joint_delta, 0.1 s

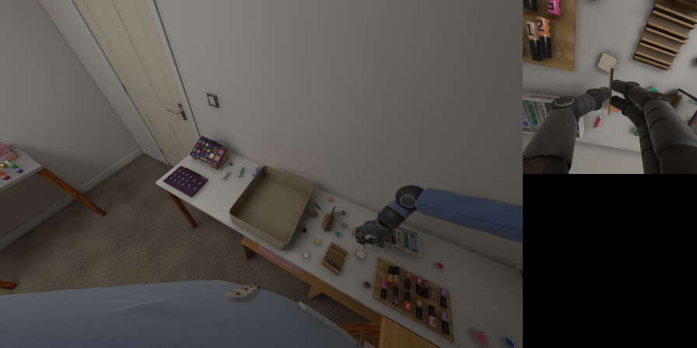R joints 78 55 -115 111 -62 -21 57, 588 -365 96, 1 -5 -100, 7 100 -5, 0, tips 0 -10 176, 15 11 178, -15 11 178. Torso joints 935. Base. Camera 130 17 967, 61 22 -76, 33 -95 -1

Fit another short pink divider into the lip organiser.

R495511521467489506669500t500511495i500491496m500491496 B500500500
